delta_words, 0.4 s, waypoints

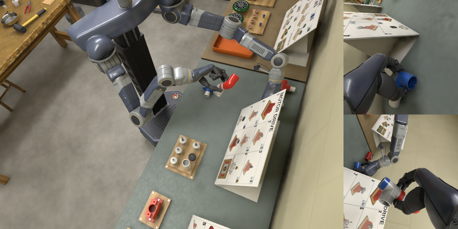R 80 766 543, 74 48 -47, 60 -14 79, 27, tips 15 27 124, 24 70 125, 7 68 125, -10 43 56, -22 41 51. L 333 1053 592, 23 96 -15, 57 0 82, 26, tips 15 -23 124, 25 -64 126, 6 -64 125, -10 -40 59, -21 -40 54. Base. Camera 1072, -14 87 48, 99 16 0

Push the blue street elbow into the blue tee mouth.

R right 0 close 15t503531488i498485496m498484493r500500500l500500500 L left 6 up 27 away 3 cw 1 tipright 1 close 15t502472491i497514495m499512495r499498497l500499498 B500500500
